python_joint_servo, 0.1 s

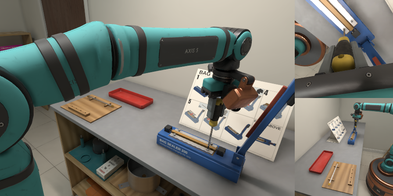R joints 34 -3 95 1 89 106, 529 -309 223, 1 1 -100, 65 -76 0, 31. Base. Camera -42 -281 518, 85 32 -42, 36 -93 2
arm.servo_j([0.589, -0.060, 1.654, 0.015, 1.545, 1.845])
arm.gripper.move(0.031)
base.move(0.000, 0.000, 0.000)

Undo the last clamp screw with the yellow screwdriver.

arm.servo_j([0.589, -0.059, 1.660, 0.015, 1.541, 1.717])
arm.gripper.move(0.000)
